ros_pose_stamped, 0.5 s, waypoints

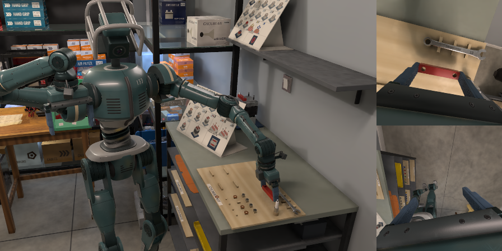R 362 -299 417, 0 0 -100, 0 -100 0, 110. L 601 384 54, 7 19 -98, 95 -32 0, 93. Base. Camera 1362 -559 842, -75 53 -40, 57 82 1
right_pose: {position: {x: 0.3615, y: -0.2989, z: 0.4168}, orientation: {x: -1.000, y: 0.000, z: 0.002, w: 0.000}}
right_gripper: {position: 0.1100}
left_pose: {position: {x: 0.6008, y: 0.3839, z: 0.0538}, orientation: {x: -0.809, y: -0.578, z: -0.084, w: 0.058}}
left_gripper: {position: 0.0932}
base: {forward: 0.0000, left: 0.0000, turn_left: 0.000}

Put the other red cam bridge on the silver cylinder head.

right_pose: {position: {x: 0.3595, y: -0.2983, z: 0.4176}, orientation: {x: -1.000, y: 0.000, z: 0.001, w: 0.000}}
left_pose: {position: {x: 0.5994, y: 0.3844, z: 0.0549}, orientation: {x: -0.810, y: -0.577, z: -0.086, w: 0.055}}
left_gripper: {position: 0.0893}
base: {forward: -0.0942, left: 0.0327, turn_left: 0.000}
